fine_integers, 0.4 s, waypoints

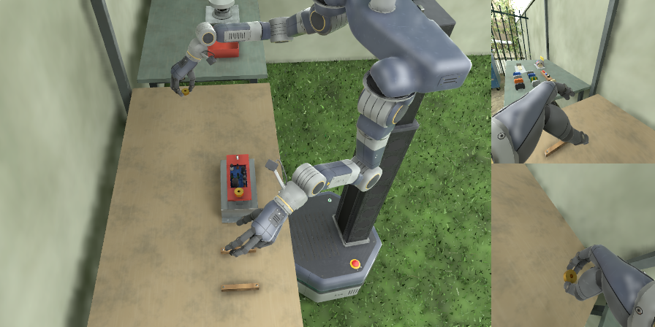R 571 -345 117, 1 -1 -100, 96 28 0, 22, tips 15 27 124, 24 65 125, 6 64 125, -10 41 57, -22 41 51. L 500 380 222, 74 -12 -66, -39 -88 -27, 85, tips 15 4 125, 24 -97 125, 6 -97 125, -10 -40 66, -21 -39 59. Base. Camera 572 899 1154, -12 -62 -77, -98 20 -1
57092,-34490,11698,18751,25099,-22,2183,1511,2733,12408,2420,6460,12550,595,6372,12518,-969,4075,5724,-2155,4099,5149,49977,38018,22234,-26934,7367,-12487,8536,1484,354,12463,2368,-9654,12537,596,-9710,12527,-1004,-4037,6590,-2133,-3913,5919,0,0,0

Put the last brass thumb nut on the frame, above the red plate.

52486,-22612,13931,16550,26658,54,708,1613,4127,12109,2317,5865,12411,592,5773,12317,-1015,4311,5583,-2103,4057,5169,50011,38043,22211,-26950,7376,-12461,8541,1489,351,12465,2380,-9602,12523,592,-9676,12527,-1007,-4043,6544,-2105,-3904,5919,5,-2,1
